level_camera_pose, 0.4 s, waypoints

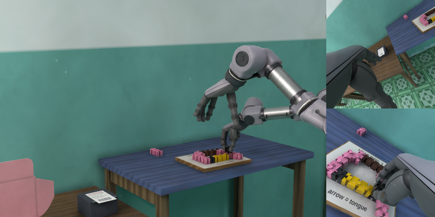R 278 543 2065, -12 99 -4, -53 -3 85, 18, tips 14 31 124, 22 64 126, 5 64 125, -12 42 56, -28 40 51. L 174 301 1483, -2 100 -1, 72 1 -69, 96, tips 15 12 123, 26 -105 124, 5 -106 125, -16 -106 122, -40 -102 103. Base. Camera 611, 0 18 98, 100 1 0
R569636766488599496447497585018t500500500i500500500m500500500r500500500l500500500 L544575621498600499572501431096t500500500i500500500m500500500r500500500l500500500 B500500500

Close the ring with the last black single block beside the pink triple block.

R569638766484599494447497585004t505533484i498480493m500484492r500500501
